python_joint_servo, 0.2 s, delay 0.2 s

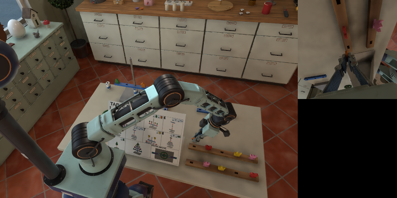R joints 57 60 0 75 13 66 22, 350 -391 79, -2 40 -91, -100 -6 -1, 7. Torso joints 372. Base. Camera -293 -397 1065, 64 25 -72, 29 -95 -8
arm.servo_j([0.997, 1.044, 0.000, 1.312, 0.224, 1.160, 0.385])
arm.gripper.move(0.007)
torso.move(0.372)
base.move(0.000, 0.000, 0.000)

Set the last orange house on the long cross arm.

arm.servo_j([0.875, 1.053, 0.033, 1.220, 0.119, 1.269, 0.291])
arm.gripper.move(0.000)
